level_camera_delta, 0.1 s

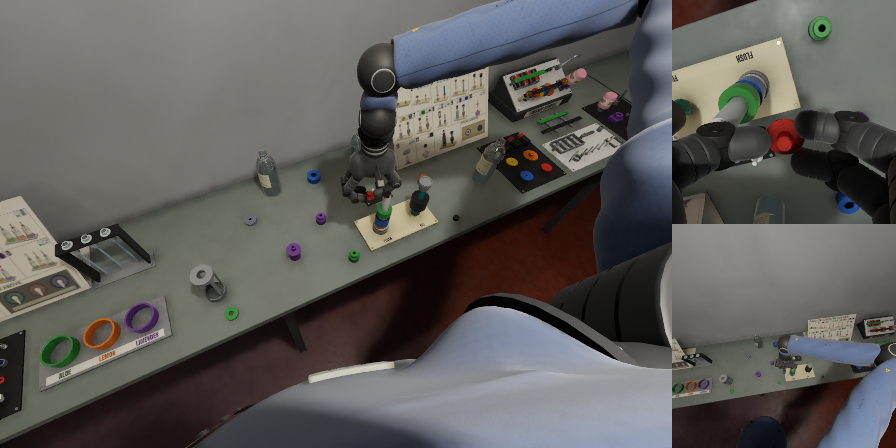R 88 694 543, 2 100 3, -100 2 -10, 15, tips 0 -21 159, 15 16 160, -15 16 161. Base. Head -21 57. Camera 890, 0 84 54, 100 0 0

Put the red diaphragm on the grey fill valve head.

R548488524501500499485t500503498i500497499m500498499 B500500500 E501500
